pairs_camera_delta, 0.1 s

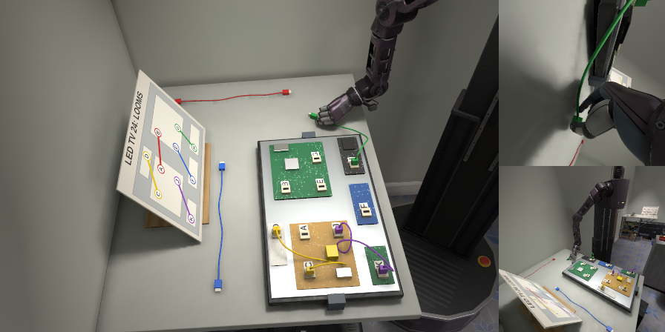R 231 -158 1428, -67 10 74, -47 70 -53, 10, tips 13 23 104, 13 55 105, 5 37 63, -8 33 55, -18 33 50. Base. Camera 1040, -6 -62 -78

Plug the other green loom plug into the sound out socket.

position x=+0 y=+0 z=+0 grip=-6 thumb thumb_x=+0 thumb_y=+4 thumb_z=+0 index index_x=+0 index_y=-5 index_z=+0 middle middle_x=+0 middle_y=+0 middle_z=+0 ring ring_x=+0 ring_y=+0 ring_z=+0 little little_x=+1 little_y=+0 little_z=+0 | base forward=+0 left=+0 turn_left=+0.0
